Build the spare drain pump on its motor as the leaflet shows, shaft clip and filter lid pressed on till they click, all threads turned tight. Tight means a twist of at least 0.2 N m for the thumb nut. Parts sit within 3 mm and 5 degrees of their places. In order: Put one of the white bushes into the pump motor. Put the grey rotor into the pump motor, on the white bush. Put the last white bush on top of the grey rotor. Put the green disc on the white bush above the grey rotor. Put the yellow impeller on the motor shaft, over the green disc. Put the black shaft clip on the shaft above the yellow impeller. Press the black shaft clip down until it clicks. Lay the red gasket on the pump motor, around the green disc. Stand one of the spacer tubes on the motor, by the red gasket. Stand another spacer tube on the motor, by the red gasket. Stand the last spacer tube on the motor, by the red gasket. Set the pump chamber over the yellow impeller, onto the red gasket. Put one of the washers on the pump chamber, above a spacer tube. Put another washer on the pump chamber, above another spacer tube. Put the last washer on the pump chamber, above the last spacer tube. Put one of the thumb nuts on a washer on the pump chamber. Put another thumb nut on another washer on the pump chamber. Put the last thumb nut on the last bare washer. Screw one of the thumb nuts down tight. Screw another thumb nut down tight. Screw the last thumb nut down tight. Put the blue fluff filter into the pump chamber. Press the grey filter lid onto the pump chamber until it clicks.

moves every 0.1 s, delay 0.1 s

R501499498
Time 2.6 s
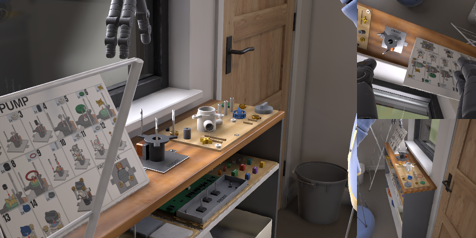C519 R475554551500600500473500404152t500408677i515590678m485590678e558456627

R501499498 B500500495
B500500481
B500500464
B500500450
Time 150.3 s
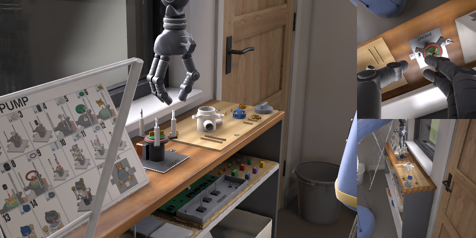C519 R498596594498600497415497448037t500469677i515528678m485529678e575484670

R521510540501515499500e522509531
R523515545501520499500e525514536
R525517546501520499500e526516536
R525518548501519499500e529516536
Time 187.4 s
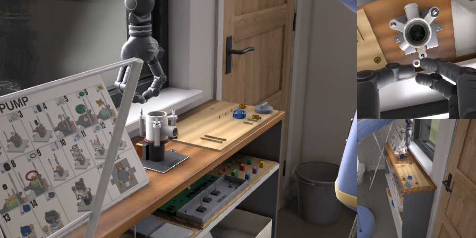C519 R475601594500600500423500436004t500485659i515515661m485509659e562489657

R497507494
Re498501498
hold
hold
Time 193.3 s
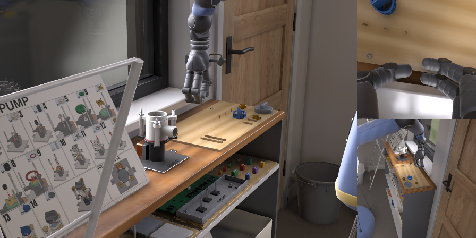C519 R518625674500600499460499408016t500480658i515518660m485519660e611496707

R528515547501492500500e533522523
R524512541501493500500e527513515
R517508529501495500500e519508509
R511504518501497500500
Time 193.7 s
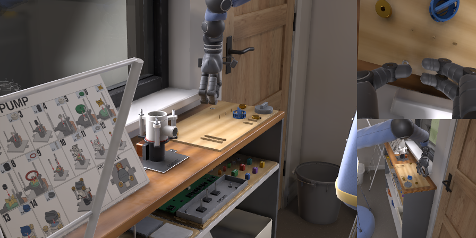C519 R529632694500600499470499405016t500480658i515518660m485519660e626505718

R506501509
R502499502
hold
hold
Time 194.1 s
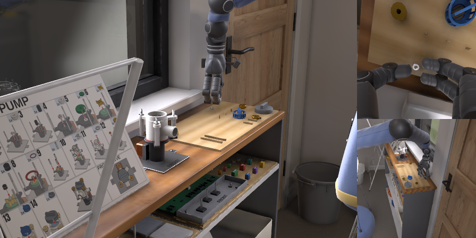C519 R531633698500600500472500404016t500480658i515518660m485519660e630506719

hold
hold
R500498499
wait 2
R499502499e498508503
R499505499e498514506
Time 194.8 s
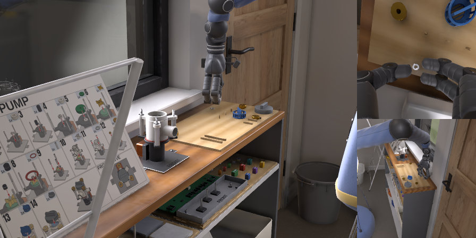C519 R531633698500600500472500404016t500480658i515518660m485519660e630506719

R500509499e498517507
R501510499e498517506
R500508499e498513504
R500506499e498510503
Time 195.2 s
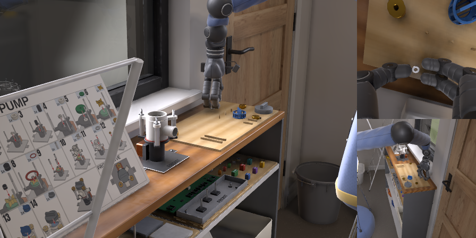C519 R531637698500600500472500404016t500480658i515518660m485519660e629511721

R500504499
R500502499
R501501499
Ri500501500
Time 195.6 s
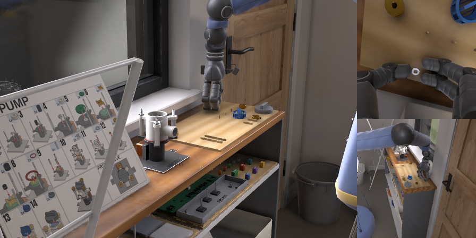C519 R531639698499600500472500404015t500480658i515518660m485518660e629514722

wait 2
R500500499t500505500i500496500m500495500
R500499499
Ri500496500
R501499499t500503500i500496500m500495500
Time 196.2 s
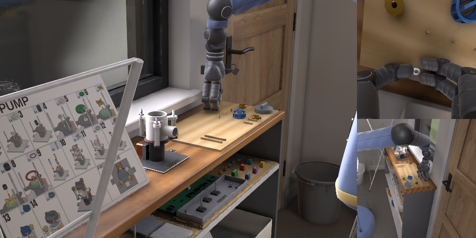C519 R531639698499600500472500404008t500484658i515515660m485515660e629514722

Rt500503500i500496500
Rt500503500i500496500m500495500
Rt500504500i500496500m500495500
Ri500496500
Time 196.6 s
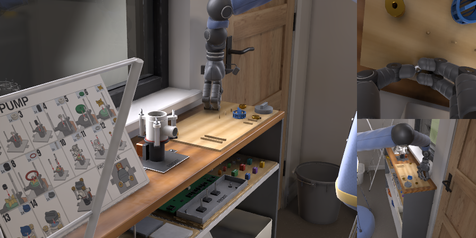C519 R531639698500600500472500404001t500487658i515511660m485510660e629514722

Rt500504500i500496500m500497500
Rt500500499i500499500m500499500
R500497498t500502499i500498499m500498499
R500495498m500498499
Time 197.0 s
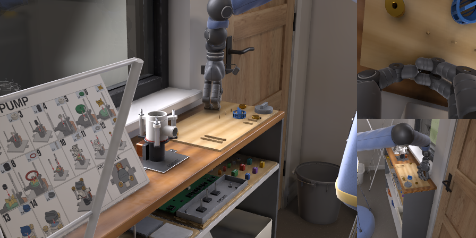C519 R531639698500600500472500404000t500490658i515507660m485507660e629514722

R500493499m500498499
R500491499
R500489499
R500488499
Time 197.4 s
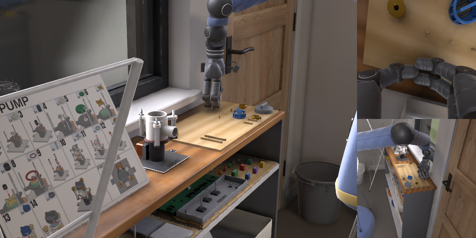C519 R531636698500600500472500404000t500491657i515507659m485506659e630513722

R500489498
R501491498
hold
hold
